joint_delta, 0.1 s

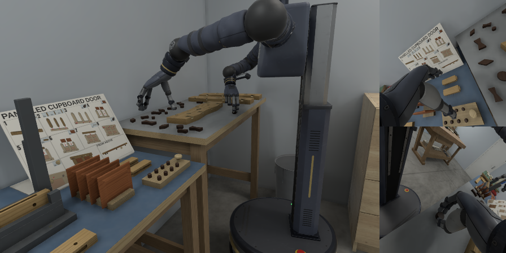R joints 45 58 -81 135 76 -51 -38, 251 -94 863, -1 5 -100, -26 96 5, 15, tips 15 33 124, 24 62 125, 6 64 125, -10 40 58, -21 40 53. L joints 45 88 -55 122 58 -53 44, 470 384 972, 0 0 -100, -100 0 0, 96, tips 15 12 123, 21 -106 124, 4 -106 125, -13 -107 122, -28 -104 102. Torso joints 723. Base. Camera 92 1173 1133, 30 -91 -27, -95 -30 -5

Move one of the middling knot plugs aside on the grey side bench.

R522516518524530482509485t501510497i499495499m500495498r500500499l500500499 B500500500
